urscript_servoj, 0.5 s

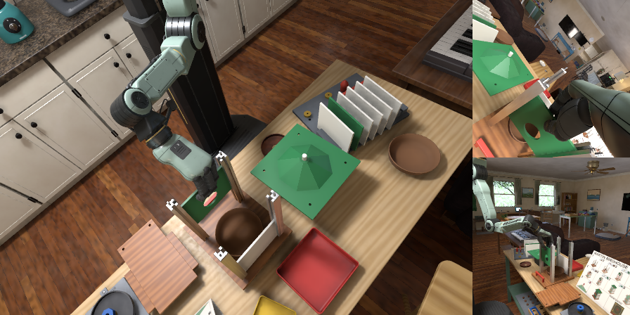R joints 65 13 94 36 -83 -73, 418 -430 267, 11 -19 -97, 99 14 9, 0, tips 20 48 148, 25 69 150, 4 65 149, -16 66 146. Torso joints 826. Base. Camera 770 -559 915, -43 31 -85, 78 60 -18
servoj([1.1387, 0.2205, 1.6432, 0.6362, -1.4425, -1.2826])
rq_move(254)
set_thumb([0.020, 0.048, 0.148])
set_index([0.025, 0.069, 0.150])
set_middle([0.004, 0.065, 0.149])
set_ring([-0.016, 0.066, 0.146])
set_torso([0.826])
set_base([0.000, 0.000, 0.0000])

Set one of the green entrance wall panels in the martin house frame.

servoj([1.1378, 0.2054, 1.3839, 0.6782, -1.2188, -1.4576])
rq_move(255)
set_thumb([0.020, 0.061, 0.143])
set_index([0.025, 0.063, 0.148])
set_middle([0.005, 0.058, 0.145])
set_ring([-0.016, 0.067, 0.146])
set_base([0.000, 0.000, 0.0003])
